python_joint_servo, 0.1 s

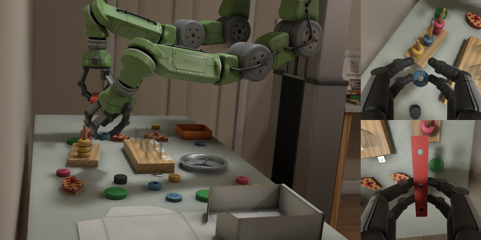R joints -7 0 72 34 48 -133 66, 553 -138 150, 0 -1 -100, 98 -17 0, 18, tips 18 -17 146, 18 17 146, -18 17 145, -18 -17 146. L joints 11 -9 64 43 70 -106 50, 578 147 114, 26 -55 -80, -90 -43 0, 24, tips 19 20 146, 18 -20 146, -18 -22 147, -18 22 147. Torso joints 709. Base. Camera 778 1387 418, -31 -93 -21, -95 30 7
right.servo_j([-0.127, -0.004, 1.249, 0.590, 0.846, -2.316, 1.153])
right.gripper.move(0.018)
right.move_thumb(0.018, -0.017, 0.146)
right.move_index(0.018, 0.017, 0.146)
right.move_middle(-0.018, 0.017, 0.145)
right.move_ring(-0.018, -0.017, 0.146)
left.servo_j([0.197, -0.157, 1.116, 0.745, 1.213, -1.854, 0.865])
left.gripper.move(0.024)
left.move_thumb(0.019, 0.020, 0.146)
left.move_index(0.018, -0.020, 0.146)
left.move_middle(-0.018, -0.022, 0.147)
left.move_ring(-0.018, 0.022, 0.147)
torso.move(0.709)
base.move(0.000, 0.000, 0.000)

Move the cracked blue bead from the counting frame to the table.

right.gripper.move(0.003)
right.move_thumb(0.018, 0.001, 0.138)
right.move_index(0.018, -0.007, 0.135)
right.move_middle(-0.018, -0.006, 0.135)
right.move_ring(-0.018, 0.006, 0.135)
left.servo_j([0.209, -0.198, 1.037, 0.780, 1.133, -1.684, 0.811])
left.move_index(0.018, -0.020, 0.147)
left.move_middle(-0.018, -0.014, 0.145)
left.move_ring(-0.018, 0.014, 0.145)
